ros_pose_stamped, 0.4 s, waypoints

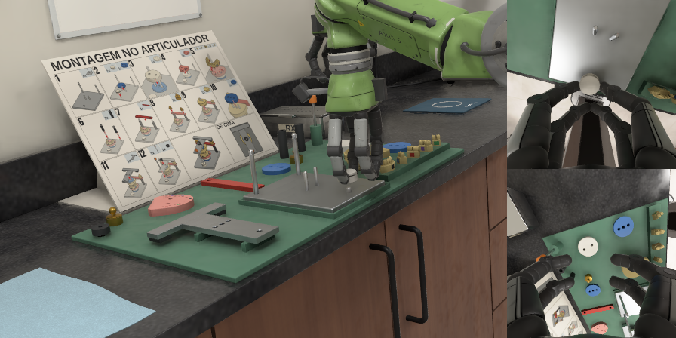R 580 -119 144, 0 0 -100, -97 24 0, 51, tips 18 -33 133, 18 33 132, -18 33 132, -18 -33 132. L 368 139 56, -1 0 -100, 28 -96 0, 25, tips 18 18 147, 18 -24 146, -18 -7 146, -18 5 146. Base. Camera -199 929 327, 68 -68 -25, -72 -68 -13
right_pose: {position: {x: 0.5795, y: -0.1193, z: 0.1440}, orientation: {x: 0.617, y: -0.787, z: 0.000, w: 0.002}}
right_gripper: {position: 0.0509}
right_thumb: {thumb_x: 0.0184, thumb_y: -0.0335, thumb_z: 0.1326}
right_index: {index_x: 0.0184, index_y: 0.0335, index_z: 0.1323}
right_middle: {middle_x: -0.0184, middle_y: 0.0335, middle_z: 0.1323}
right_ring: {ring_x: -0.0184, ring_y: -0.0335, ring_z: 0.1323}
left_pose: {position: {x: 0.3684, y: 0.1386, z: 0.0564}, orientation: {x: 0.990, y: 0.143, z: -0.006, w: 0.001}}
left_gripper: {position: 0.0254}
left_thumb: {thumb_x: 0.0184, thumb_y: 0.0176, thumb_z: 0.1469}
left_index: {index_x: 0.0184, index_y: -0.0238, index_z: 0.1465}
left_middle: {middle_x: -0.0184, middle_y: -0.0073, middle_z: 0.1465}
left_ring: {ring_x: -0.0184, ring_y: 0.0049, ring_z: 0.1463}
base: {forward: 0.0000, left: 0.0000, turn_left: 0.000}

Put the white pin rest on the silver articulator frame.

right_pose: {position: {x: 0.5795, y: -0.1191, z: 0.1440}, orientation: {x: 0.617, y: -0.787, z: 0.000, w: 0.002}}
right_gripper: {position: 0.0511}
right_thumb: {thumb_x: 0.0184, thumb_y: -0.0333, thumb_z: 0.1329}
right_index: {index_x: 0.0184, index_y: 0.0340, index_z: 0.1325}
right_middle: {middle_x: -0.0184, middle_y: 0.0340, middle_z: 0.1325}
right_ring: {ring_x: -0.0184, ring_y: -0.0340, ring_z: 0.1325}
left_pose: {position: {x: 0.3681, y: 0.1388, z: 0.0416}, orientation: {x: 0.990, y: 0.143, z: -0.006, w: 0.001}}
left_gripper: {position: 0.0102}
left_thumb: {thumb_x: 0.0184, thumb_y: 0.0130, thumb_z: 0.1455}
left_index: {index_x: 0.0184, index_y: -0.0182, index_z: 0.1451}
left_middle: {middle_x: -0.0184, middle_y: -0.0018, middle_z: 0.1442}
left_ring: {ring_x: -0.0184, ring_y: -0.0007, ring_z: 0.1440}
base: {forward: -0.0001, left: 0.0000, turn_left: 0.000}
